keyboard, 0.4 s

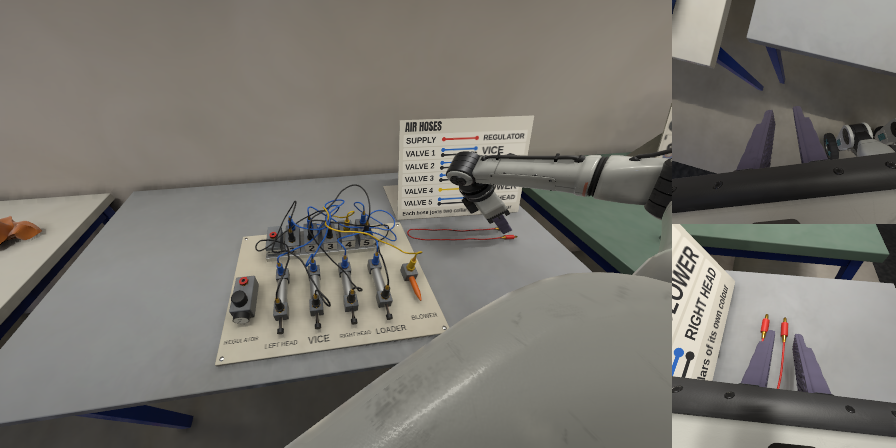R 473 452 451, 71 70 2, 2 0 -100, 27. L -497 318 -140, -17 94 30, 87 0 50, 27. Base. Head -30 45. Camera 514, 0 71 71, 100 0 0

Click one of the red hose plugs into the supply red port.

R> d33 f27 s1 q3
